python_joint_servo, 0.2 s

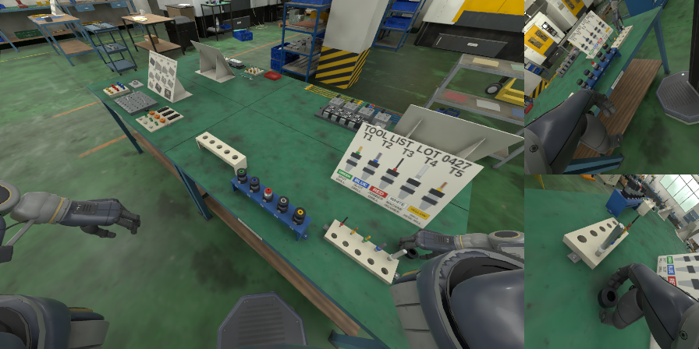R joints 97 64 -96 38 112 -82 -120, 255 -590 21, 0 0 -100, 58 82 0, 50, tips 15 14 124, 23 79 125, 6 80 125, -10 40 66, -21 39 59. L joints 93 61 -71 96 99 -101 -73, 340 373 225, 0 0 -100, -25 97 0, 40, tips 15 -19 124, 24 -74 125, 7 -74 125, -10 -40 66, -21 -39 60. Torso joints 705. Base. Camera 109 -8 713, 64 -6 -76, -9 -100 0
right.servo_j([1.696, 1.114, -1.671, 0.664, 1.958, -1.434, -2.090])
right.gripper.move(0.050)
right.move_thumb(0.015, 0.014, 0.124)
right.move_index(0.023, 0.079, 0.125)
right.move_middle(0.006, 0.080, 0.125)
right.move_ring(-0.010, 0.040, 0.066)
right.move_little(-0.021, 0.039, 0.059)
left.servo_j([1.631, 1.062, -1.240, 1.674, 1.722, -1.767, -1.269])
left.gripper.move(0.040)
left.move_thumb(0.015, -0.019, 0.124)
left.move_index(0.024, -0.074, 0.125)
left.move_middle(0.007, -0.074, 0.125)
left.move_ring(-0.010, -0.040, 0.066)
left.move_little(-0.021, -0.039, 0.060)
torso.move(0.705)
base.move(0.000, 0.000, 0.000)

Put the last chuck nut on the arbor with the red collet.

right.gripper.move(0.038)
right.move_thumb(0.015, 0.021, 0.124)
right.move_index(0.023, 0.077, 0.125)
right.move_middle(0.006, 0.077, 0.125)
right.move_ring(-0.010, 0.041, 0.065)
left.move_ring(-0.010, -0.041, 0.066)
left.move_little(-0.021, -0.039, 0.059)
